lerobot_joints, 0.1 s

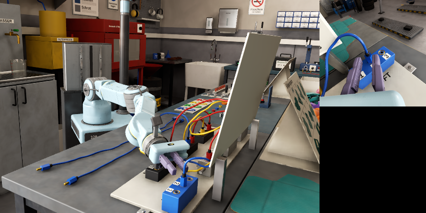R joints -14 85 -77 41 142 32 94, 959 -34 84, 98 3 -20, 3 -100 0, 21. Torso joints 458. Camera 1506 -350 393, -87 43 -24, 43 90 4
{"j1.pos": -14.4, "j2.pos": 84.7, "j3.pos": -77.0, "j4.pos": 40.9, "j5.pos": 141.8, "j6.pos": 32.3, "j7.pos": 94.2, "grip.pos": 30, "t1.pos": 458.0}

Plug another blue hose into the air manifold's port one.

{"j1.pos": -16.7, "j2.pos": 79.6, "j3.pos": -76.5, "j4.pos": 48.1, "j5.pos": 136.2, "j6.pos": 37.6, "j7.pos": 93.4, "grip.pos": 30, "t1.pos": 458.1}
